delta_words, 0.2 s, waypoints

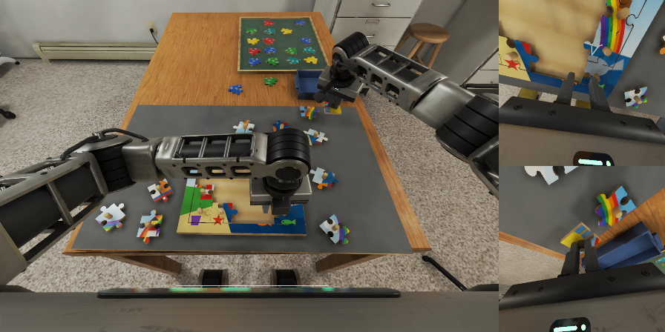R 273 438 522, 22 93 29, -80 0 60, 10. L 56 447 173, 0 100 0, 100 0 3, 26. Base. Head 0 57. Camera 514, 0 84 54, 100 0 0

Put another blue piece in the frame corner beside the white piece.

R left 43 up 5 near 18 ccw 19 close 10 L left 42 up 1 near 1 tipaway 0 B500500500
